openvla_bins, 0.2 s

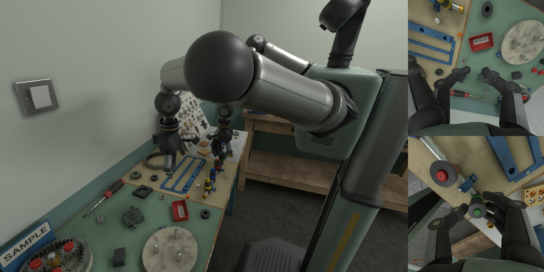R 89 92 962, -3 90 43, -61 -35 71, 30, tips 0 -22 144, 23 20 146, 0 25 147, -23 21 146. L -110 117 652, -2 91 41, -6 41 -91, 20, tips 0 19 145, 23 -102 129, 0 -18 147, -23 -102 129. Base. Camera 553, 3 -91 -42

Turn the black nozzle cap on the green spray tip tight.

128 128 127 125 184 155 28 128 131 127 128 127 128 128 127 128 128 127 128 128 128 128 128 128 128 41 128 128 128 128 128 128 128 128 128 128 128 128 128 128 128
